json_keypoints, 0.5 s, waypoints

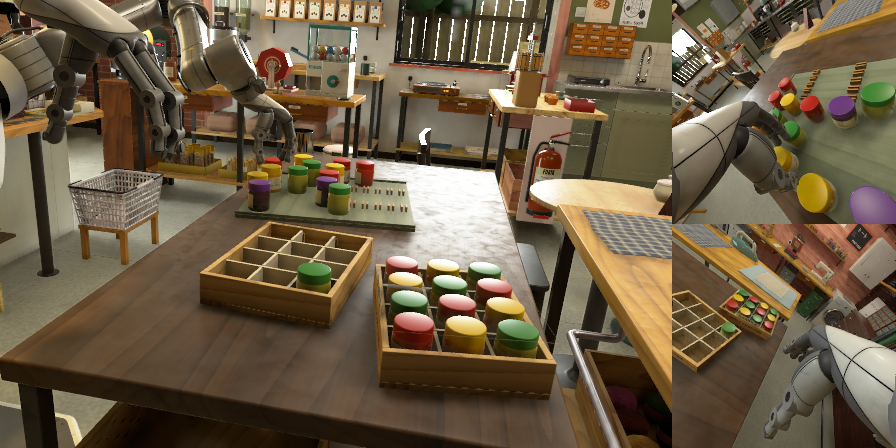R 616 -292 254, 0 0 -100, 100 0 0, 104, tips 9 -10 133, 25 112 135, 6 113 135, -11 113 131. L 568 392 96, 0 0 -100, -50 -86 0, 51, tips 13 -17 134, 26 -85 135, 7 -85 135, -11 -44 71. Base. Camera 938 -800 365, -17 93 -32, 98 20 6
{"right": {"points": [616.3, -291.7, 373.9, 554.2, -291.6, 254.0, 677.9, -291.5, 253.7], "thumb": [8.8, -10.0, 133.1], "index": [24.9, 112.3, 134.9], "middle": [6.5, 112.7, 135.3], "ring": [-11.4, 113.1, 131.3]}, "left": {"points": [567.9, 392.6, 216.2, 550.4, 361.2, 96.2, 586.3, 422.9, 96.1], "thumb": [13.1, -17.1, 134.0], "index": [25.9, -84.6, 135.4], "middle": [6.8, -84.7, 135.3], "ring": [-10.7, -43.7, 71.3]}, "base": [0.0, 0.0, 0.000]}

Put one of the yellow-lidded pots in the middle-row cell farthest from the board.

{"right": {"points": [615.9, -292.3, 373.5, 553.9, -292.3, 253.6, 677.6, -292.2, 253.4], "thumb": [8.8, -9.9, 133.1], "index": [24.9, 112.2, 134.9], "ring": [-11.4, 113.0, 131.4]}, "left": {"points": [552.5, 429.9, 215.7, 536.4, 398.3, 95.7, 568.9, 461.9, 95.8], "thumb": [12.9, -17.2, 134.0], "index": [25.9, -84.7, 135.4], "ring": [-10.7, -43.7, 71.4]}, "base": [0.2, 0.3, 0.000]}
